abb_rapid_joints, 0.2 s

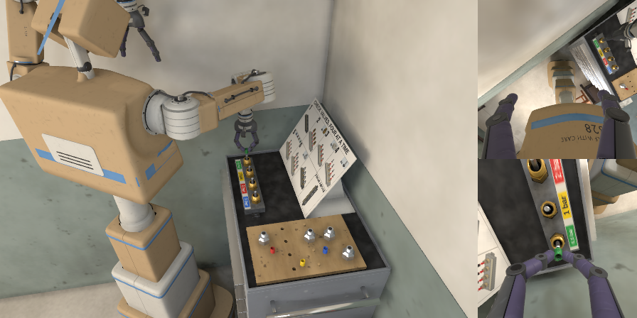R joints 85 25 -106 73 -71 1 34, 443 -257 109, 0 1 -100, -26 97 1, 10, tips 0 -12 146, 0 14 146. L joints 167 -4 -127 88 -42 78 -78, 296 61 535, 0 0 -100, 0 -100 0, 126, tips 0 75 146, 0 -74 147. Torso joints 758. Base. Camera -552 -729 941, 69 36 -63, 42 -91 -6
T_ROB_R: MoveAbsJ [84.9,25.2,-105.9,73.3,-71.1,1.0,34.0], vmax, fine, tool0;
T_ROB_R: g_MoveTo 9.7;
T_ROB_R: Set_thumb [0.0,-12.0,145.7];
T_ROB_R: Set_index [0.0,14.3,146.2];
T_ROB_L: MoveAbsJ [166.8,-4.4,-126.6,87.6,-42.2,77.9,-78.5], vmax, fine, tool0;
T_ROB_L: g_MoveTo 126.1;
T_ROB_L: Set_thumb [0.0,74.6,146.0];
T_ROB_L: Set_index [0.0,-74.1,146.5];
Set_torso [758.0];
Set_base [0.0,0.0,0.0];

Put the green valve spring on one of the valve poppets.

T_ROB_R: MoveAbsJ [84.5,25.2,-106.0,73.0,-70.6,0.6,33.8], vmax, fine, tool0;
T_ROB_R: g_MoveTo 0.0;
T_ROB_R: Set_thumb [0.0,-3.4,142.0];
T_ROB_R: Set_index [0.0,1.5,141.3];
